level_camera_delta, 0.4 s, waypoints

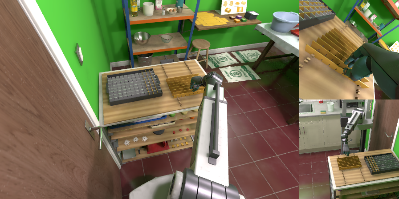R 298 715 689, -1 100 6, -23 -7 97, 8, tips 15 36 122, 24 59 122, 7 59 122, -8 31 78, -18 32 70. Base. Head -10 50. Camera 1673, 0 77 64, 100 0 0

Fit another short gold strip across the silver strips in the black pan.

R500530499t500500500i500500499m500500500r500499499l500500500 B500500500
